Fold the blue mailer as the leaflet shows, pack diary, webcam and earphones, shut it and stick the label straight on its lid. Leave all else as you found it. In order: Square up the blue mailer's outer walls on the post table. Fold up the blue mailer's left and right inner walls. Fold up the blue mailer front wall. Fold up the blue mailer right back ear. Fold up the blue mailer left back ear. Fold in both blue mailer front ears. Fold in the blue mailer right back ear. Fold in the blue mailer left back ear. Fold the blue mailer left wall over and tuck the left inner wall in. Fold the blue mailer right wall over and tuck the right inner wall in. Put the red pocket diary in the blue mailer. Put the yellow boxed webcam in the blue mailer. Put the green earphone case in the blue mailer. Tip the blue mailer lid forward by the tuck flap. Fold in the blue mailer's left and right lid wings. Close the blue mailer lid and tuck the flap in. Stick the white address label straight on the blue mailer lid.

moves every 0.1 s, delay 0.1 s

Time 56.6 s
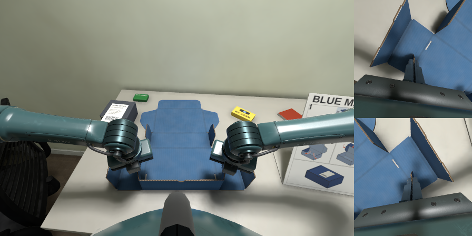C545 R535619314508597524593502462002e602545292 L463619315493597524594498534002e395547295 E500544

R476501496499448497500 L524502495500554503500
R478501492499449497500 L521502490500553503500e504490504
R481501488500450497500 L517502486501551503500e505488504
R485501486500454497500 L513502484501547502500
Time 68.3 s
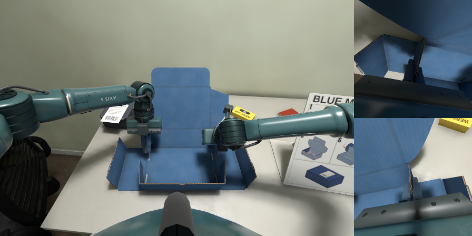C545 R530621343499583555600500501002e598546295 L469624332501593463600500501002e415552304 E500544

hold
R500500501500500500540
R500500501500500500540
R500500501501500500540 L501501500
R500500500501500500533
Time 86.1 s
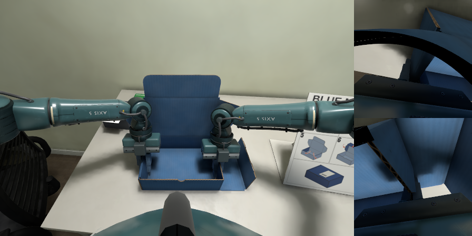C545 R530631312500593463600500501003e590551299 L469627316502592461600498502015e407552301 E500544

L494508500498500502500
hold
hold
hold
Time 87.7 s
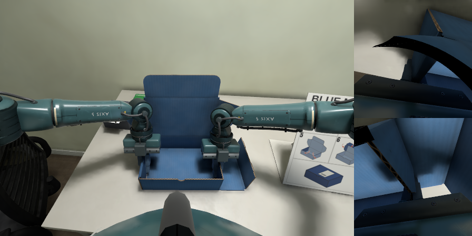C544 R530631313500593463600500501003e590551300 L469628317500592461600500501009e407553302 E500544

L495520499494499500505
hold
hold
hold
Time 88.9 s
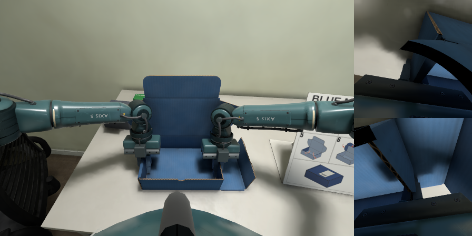C544 R529631313500593464600500501003e590551300 L469630317501593464600499501014e407554302 E500544

L495514497
R500501502500500500500
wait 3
R499501502499500500540 L496513497491499501500
R500501501499500500540 L497511497
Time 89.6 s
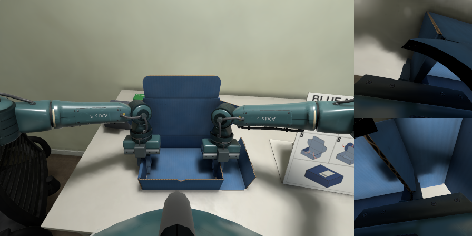C544 R530631313500593464600500501003e591551300 L469630317501593464600499501014e407554301 E500544

R501500499498499500540 L497509497491499501500
R502497498499499500540 L497508497492499501500
R501483498506499500540
R501467499515499500540
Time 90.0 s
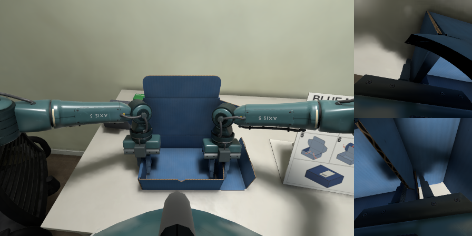C545 R530629312500593464600500502038e591551299 L469629316501593464600499501014e407553301 E500544

R501456498521500500540
R504454498523501501540
R519465506517501506540
R533479514508500511540 L497509498
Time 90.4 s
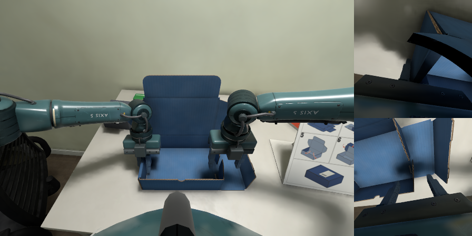C544 R531612311499600492600501502070e601539294 L469629316501593463600499501014e407553301 E500544

R534490514503500512500
R526495511501500509500
R513499507499500504500
R504501504499500501500
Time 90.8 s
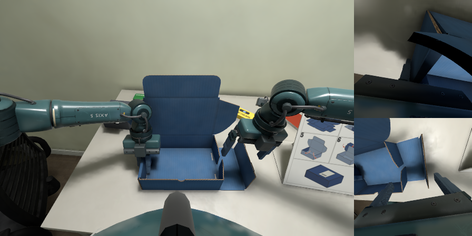C544 R545605316483599501599517502110e617538277 L469629316501593463600499501014e407553301 E500544

hold
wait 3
R499502502
hold
R499502502
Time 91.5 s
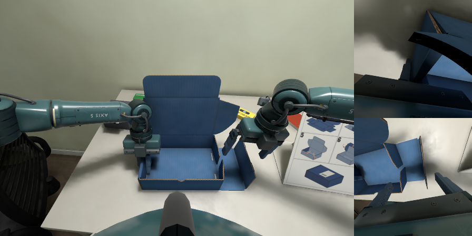C544 R545605317483598500598517502110e617538277 L469629316501593463600499501014e407553301 E500544

hold
hold
hold
R498510501
R496520501500500498500e494502509
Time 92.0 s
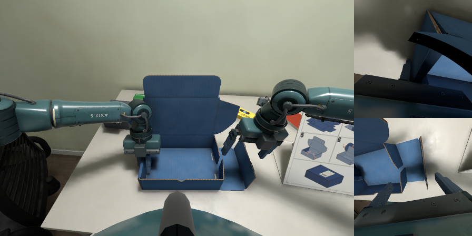C544 R545605317483598500598517502110e617538277 L469629316501593463600499501014e407553301 E500544

R492529502500500495500
R489535502500500493500
R492540501500500494500
R496540501500500495500
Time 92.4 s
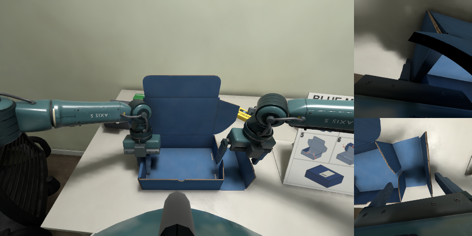C544 R542617317489599500599511502110e612541283 L469629316501593463600499501014e407553301 E500544

R498532501500500496500
R497522502
R498514501
R499508501
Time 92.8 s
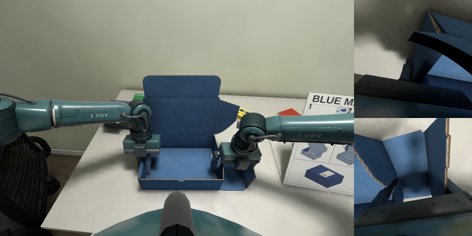C544 R541631317495600500600505502110e607547288 L469629316501593463600499501014e407553301 E500544

R499505501
hold
hold
R496502501
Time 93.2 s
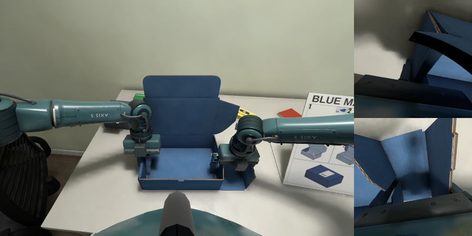C544 R541632317496600500600504502110e606548289 L469629317501593463600499501014e407553301 E500544

R493500501
R488500501
R488500501
R492498501499501502500
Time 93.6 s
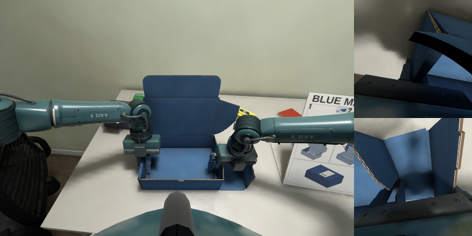C544 R538632317496600500600504502110e605548290 L469629316501593463600499501014e407553301 E500544

R495495501500500503500
R496490501500499505500
R495486501500499506500
R494483502500500507500
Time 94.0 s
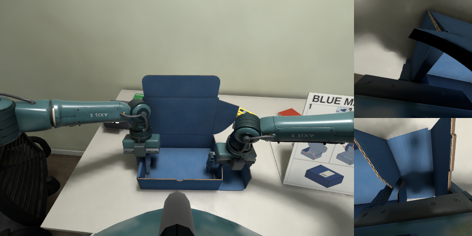C545 R537630316493600500600507501110e605548289 L468629317501593463600500501014e407553301 E500544

R492480502500500508500
R490479502500499509500
R488479501500499510500
R486482501500499511500e506494494
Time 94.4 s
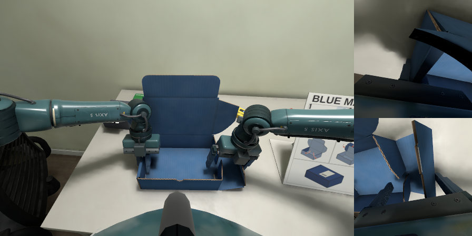C544 R535622317483599499599517501110e609545286 L468629317501593463600500501014e407553301 E500544

R485485501500499511500
R484489501500499510500
R484490501500499510500
R484489501500500511500
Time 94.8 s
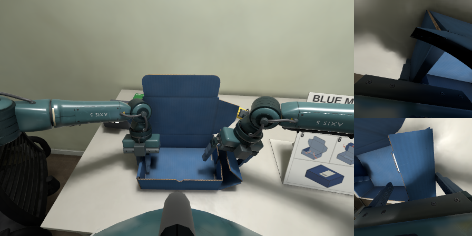C545 R531615317472596499596528501110e611543284 L468629317501593463600500501014e407553301 E500544

R485488501500500511500
R486489500500500510500
R487491500500500509500
R487493501500499509500
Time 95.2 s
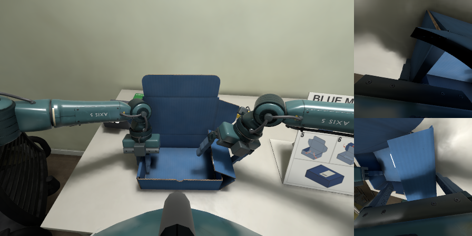C545 R525610317458591500591542501110e613544282 L468629317501593463600500501014e407553301 E500544

R487494501499500508500
R492497501
R497500501500500502500
hold
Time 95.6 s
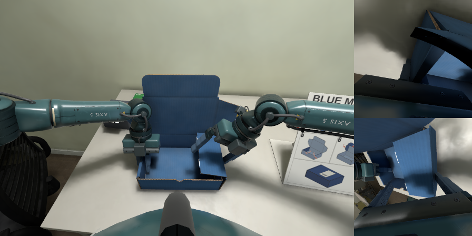C545 R520607316448585499585552501110e613545281 L468629317501593463600500501014e407553301 E500544

hold
hold
R501502501500500500460
R504503501500500500460
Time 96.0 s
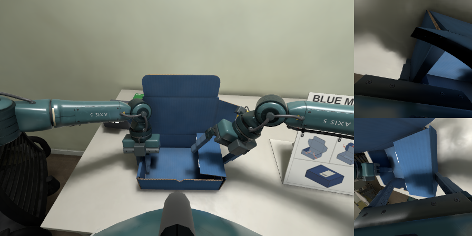C545 R520607316447585500585553501110e613545281 L468629317501593463600500501014e407553301 E500544

R506504501499500500460
R506505501499500500460
R506505501500500500460
R506505501500500500464
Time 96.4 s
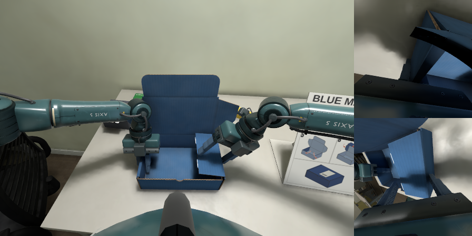C545 R523609316447585499585553501076e615546280 L468629317501593463600500501014e407553301 E500544

R506504501
R506505501
R505506501500500495500
R503507501499500488500
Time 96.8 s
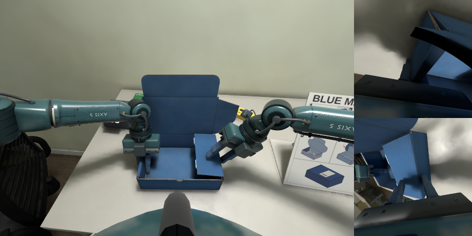C545 R526611316448586500586552501045e616546278 L468629317501593463600500502014e407553301 E500544

R501507502498499483500
R499508502496499481500e475489529
R499510502493499481500
R499511501491499482500
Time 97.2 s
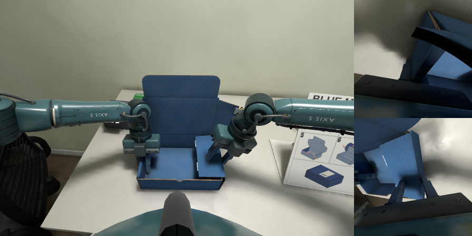C545 R526613317468595496595532501045e609544286 L468629317501593463600500502014e407553301 E500544

R499510501491499485500
R499508501492499490500
R500506501495499495500
hold
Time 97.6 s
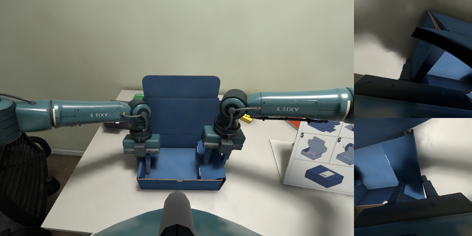C545 R526617317491598483600509500045e597543296 L469630317501593463600500502014e407553301 E500544

hold
hold
R499505501496500497500
R499509500492499494500
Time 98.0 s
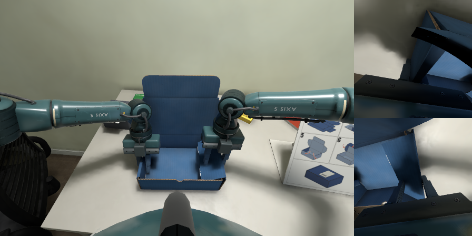C545 R526618317492598482600508500045e596543297 L468630317501593463600500502014e407553301 E500544

R500512500490498494500
R501513500489498495500
R501513501489499497500
R500512501491500499500
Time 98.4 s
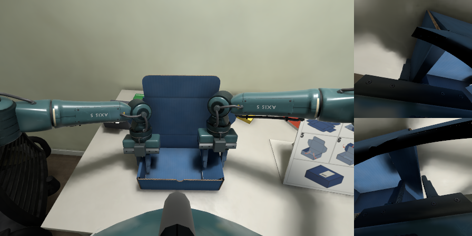C545 R526622317500594467600500502045e589546301 L469629317501593463600500501014e407553301 E500544

R500508501495500500500
hold
hold
hold
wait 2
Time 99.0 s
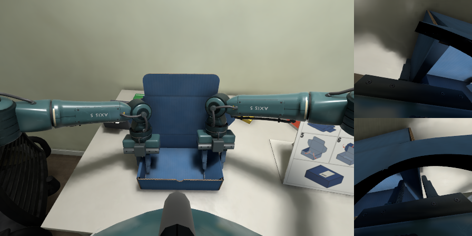C545 R526625316500592461600500502045e586549302 L469630317501593463600500502014e407553301 E500544

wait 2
R503502501500500500468
R506504501
R508505501
R509505501
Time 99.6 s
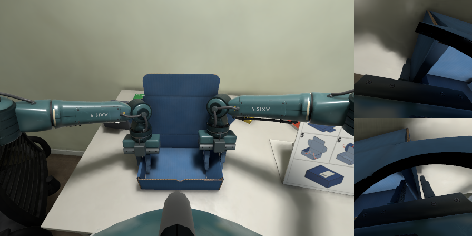C545 R527626317500592461600501502033e587549301 L469629317501593463600499502014e407553301 E500544

R509506500
R508506501
R506507501
R506509501
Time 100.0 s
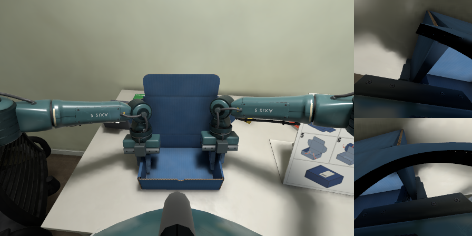C544 R529627317499592461600501502015e589549301 L469630317501593463600499502014e407554301 E500544

R506510500498500498500
hold
hold
R500501501500500500500 L500501501500500500500
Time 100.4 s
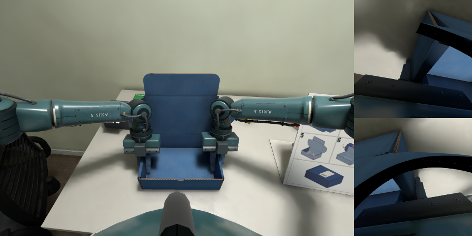C544 R529628317500592461600501502014e589550301 L469630317501593462600499502014e407554301 E500544

hold
hold
hold
hold
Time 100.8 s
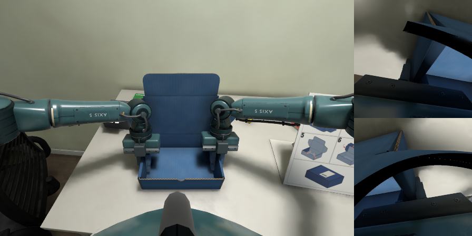C545 R529628317499592462600502502013e589550300 L469629317501593464600499501014e407553301 E500544

R501502499
R503504498498500499500
R505507497497500498500 L500502500
R506507497497500498500
R505507497
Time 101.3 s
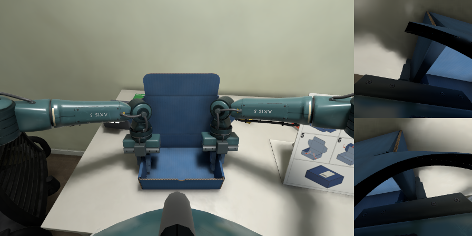C545 R529628317500592461600501502013e589550300 L469629317501593463600499501014e407553301 E500544

hold
hold
hold
R504505497497501499486
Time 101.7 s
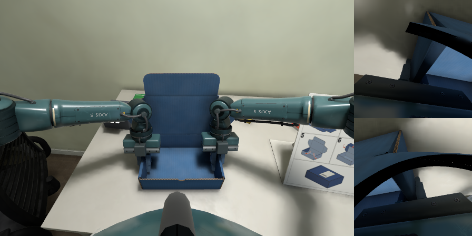C545 R530628317501592461600500503013e588550301 L469629317501593464600499501014e407553301 E500544

hold
hold
R503507497
R503511497496500500500
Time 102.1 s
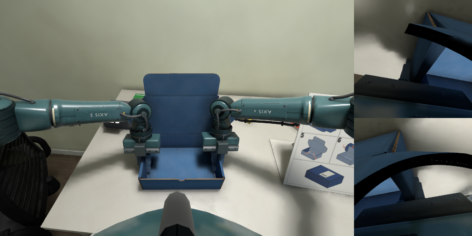C545 R530628317501592461600500502008e589550300 L469629317501593464600499501014e407553301 E500544

R503515497495500500500
R503518497494500499500
R503520497
R503521497
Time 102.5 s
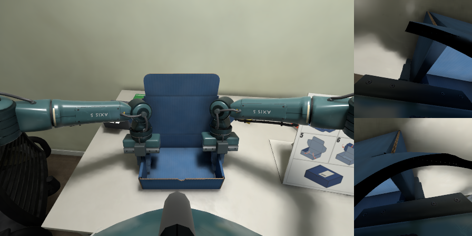C544 R530628318501592461600500502008e588551301 L469629318501593464600499501014e407553302 E500544

R503521497494500499500
hold
hold
R503520497494500499510
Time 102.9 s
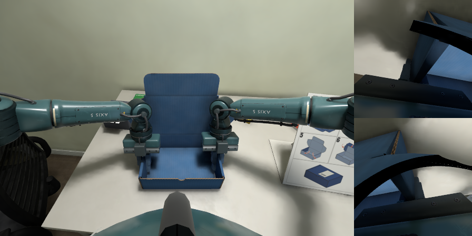C544 R530628318501592460600500502008e588551302 L469629318501593463600499502014e407554302 E500544

R503520497494500499505
hold
hold
hold
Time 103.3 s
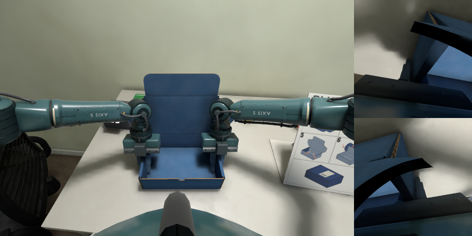C544 R530630318500593462600500502013e588551301 L469629317501593463600499501014e407553302 E500544

hold
R504515495491500499500
hold
hold
R503510495492500499520 L500498502500500500520
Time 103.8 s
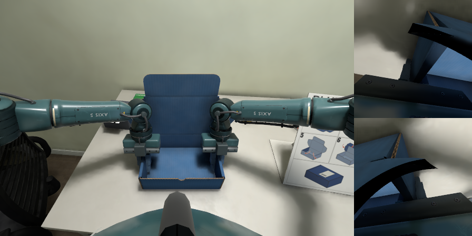C544 R530630318500593463600501502013e589551301 L469629317501593463600499501014e407553302 E500544

R503505496493500499500 L500492502502500500500
R502497497496500499500 L501480501508500500500
R500486498501500499500 L501470499515500500500
R499474497510500500500 L500463496521500500500
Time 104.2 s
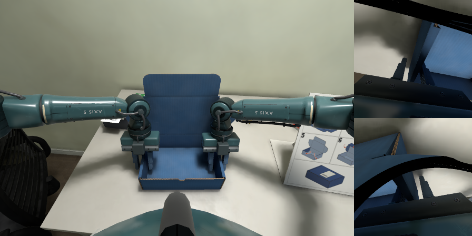C545 R530628317501593464600499502033e589550300 L469623317501596472600499501034e405550300 E500544

R500465496518500501500 L498459493523500500500
R501461496521500501500 L490457489518500500500
R504459495519500500500e520471486 L480458485512500500500e486487490
R512461491512500500500e522475483 L472462482e471478475
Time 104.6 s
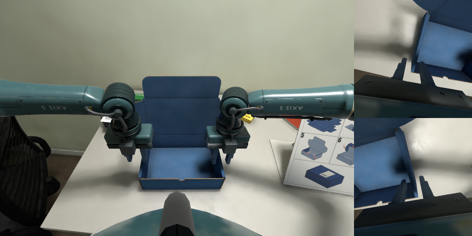C545 R530613315500600491600500502033e597540296 L466604313500600502600500501034e394538295 E500544

R522465488506500500500e526480477 L468467480501500499500
R529468485 L473473483500500500500
R529469485 L481481488
R523476487 L490491494
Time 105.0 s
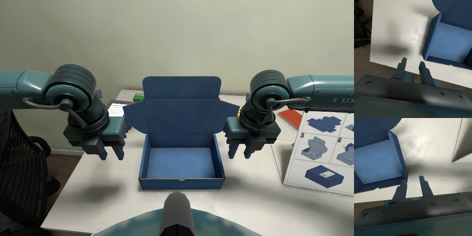C545 R541596310500600500600500502033e609531286 L454590306501600506600499501034e382530283 E500544

R516484491
R509492496
hold
hold
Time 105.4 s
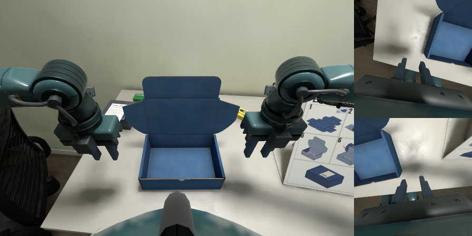C545 R547590307500600499600500502033e616529278 L452589305501600505600499501034e379530281 E500544

hold
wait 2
R500500499
L500500500
hold
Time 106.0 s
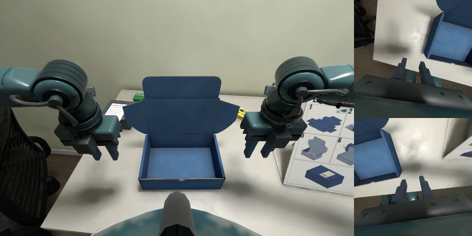C545 R547590306501600499600499502033e616529278 L452589305500600505600499501034e380530281 E500544

hold
R500498500 L500497500
R500491500e500490499 L500491500e499491500
R500485500e500483499 L499485500e500484500
R500483500e500482500 L499484499e500482500
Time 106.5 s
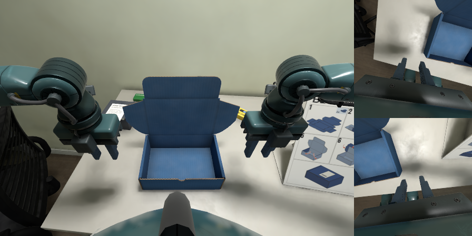C545 R547590306501600499600500502033e616527277 L452588305501600505600499501034e380528281 E500544

R500488500e500487500 L500488499e500487500
R500495500e500494500 Le500494501
hold
hold
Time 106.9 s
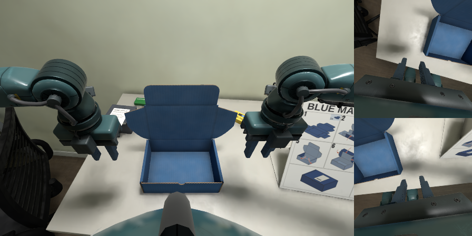C545 R547590306501600499600499502033e616528278 L452588304500600505600499501034e379529281 E500544

hold
L500499500
hold
B498498502
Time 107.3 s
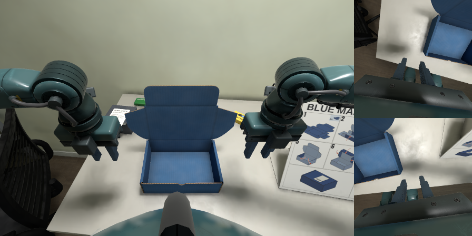C545 R547590306501600499600499502033e616529278 L452589304500600505600499501034e379530281 E500544

B496496506
B494493510
B491490514
B488487518
